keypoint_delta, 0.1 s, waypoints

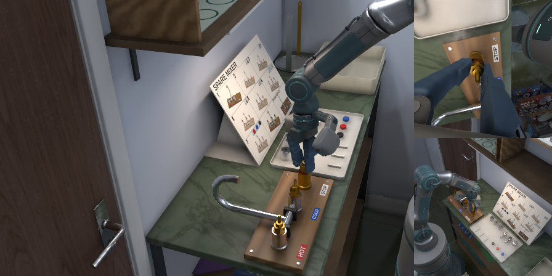R 221 830 1088, 7 99 -9, 62 -12 -78, 24. Base. Camera 924, -4 55 84, 100 8 0

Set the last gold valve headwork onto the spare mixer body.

R500501501512497480471503511 B500500500
